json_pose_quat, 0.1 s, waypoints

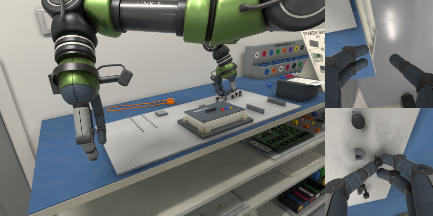R 533 -53 33, 29 -20 -93, 94 22 25, 0, tips 0 -10 144, 12 11 147, -12 3 144. L 235 545 127, 0 0 -100, -96 28 0, 32, tips 0 25 146, 12 -24 147, -12 -24 147. Base. Camera -104 566 308, 84 -41 -36, -46 -89 -7
{"right": {"position": [0.533, -0.053, 0.033], "rotation": [0.180, 0.625, 0.759, 0.014], "gripper": 0.000, "thumb": [0.000, -0.010, 0.144], "index": [0.012, 0.011, 0.147], "middle": [-0.012, 0.003, 0.144]}, "left": {"position": [0.235, 0.545, 0.127], "rotation": [0.001, -0.601, 0.799, -0.002], "gripper": 0.032, "thumb": [0.000, 0.025, 0.146], "index": [0.012, -0.024, 0.147], "middle": [-0.012, -0.024, 0.147]}, "base": [0.000, 0.000, 0.000]}

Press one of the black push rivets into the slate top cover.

{"right": {"position": [0.533, -0.053, 0.034], "thumb": [0.000, -0.005, 0.142], "index": [0.012, 0.002, 0.144]}, "left": {"position": [0.235, 0.544, 0.127], "rotation": [0.002, -0.598, 0.801, -0.001]}, "base": [0.000, 0.001, 0.000]}
